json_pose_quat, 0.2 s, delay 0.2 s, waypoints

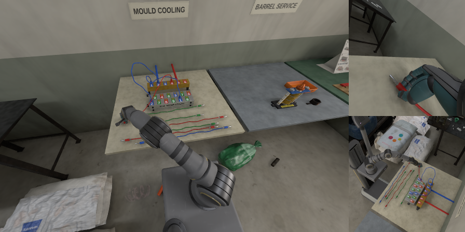R 538 413 12, -1 10 -100, 86 51 4, 9, tips 13 27 104, 19 49 105, 5 47 105. Base. Head -9 52. Camera 12 146 674, 62 -9 -78, -15 -99 0
{"arm": {"position": [0.538, 0.413, 0.012], "rotation": [0.027, -0.494, -0.868, -0.040], "gripper": 0.009, "thumb": [0.013, 0.027, 0.104], "index": [0.019, 0.049, 0.105], "middle": [0.005, 0.047, 0.105]}, "base": [0.000, 0.000, 0.000], "head": [-0.149, 0.899]}

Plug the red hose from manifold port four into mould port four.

{"arm": {"position": [0.540, 0.408, 0.030], "rotation": [0.027, -0.490, -0.870, -0.041], "gripper": 0.000, "thumb": [0.016, 0.050, 0.095], "index": [0.018, 0.040, 0.101], "middle": [0.004, 0.038, 0.100]}, "head": [-0.155, 0.893]}
